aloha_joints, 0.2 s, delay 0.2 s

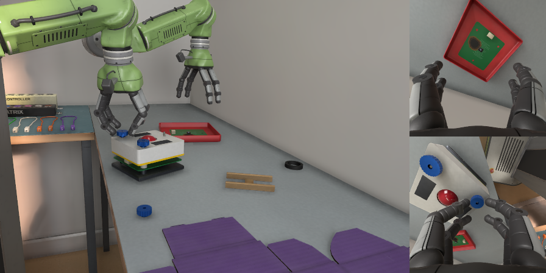R joints -49 -20 38 87 148 122 -3, 286 108 94, -5 20 -98, -98 -22 0, 26, tips 18 -21 146, 18 21 146, -18 21 146, -18 -21 146. L joints 42 -3 26 91 62 -150 -11, 367 453 127, 0 0 -100, -85 53 0, 126, tips 18 73 147, 18 -73 147, -18 -73 147, -18 73 147. Torso joints 772. Base. Camera 632 -545 270, -22 94 -26, 97 24 4
[0.730, -0.053, 0.446, 1.592, 1.085, -2.622, -0.200, 1.00, 0.018, 0.073, 0.147, 0.018, -0.073, 0.147, -0.018, -0.073, 0.147, -0.018, 0.073, 0.147, -0.864, -0.343, 0.663, 1.526, 2.579, 2.128, -0.052, 0.21, 0.018, -0.021, 0.146, 0.018, 0.021, 0.146, -0.018, 0.021, 0.146, -0.018, -0.021, 0.146, 0.772, 0.000, 0.000, 0.000]

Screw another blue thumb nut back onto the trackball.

[0.730, -0.054, 0.447, 1.594, 1.086, -2.623, -0.200, 1.00, 0.018, 0.073, 0.147, 0.018, -0.072, 0.147, -0.018, -0.072, 0.147, -0.018, 0.073, 0.147, -0.853, -0.321, 0.831, 1.276, 2.467, 2.354, -1.163, 0.17, 0.018, -0.020, 0.147, 0.018, 0.018, 0.146, -0.018, 0.015, 0.146, -0.018, -0.013, 0.147, 0.772, 0.000, 0.000, 0.000]
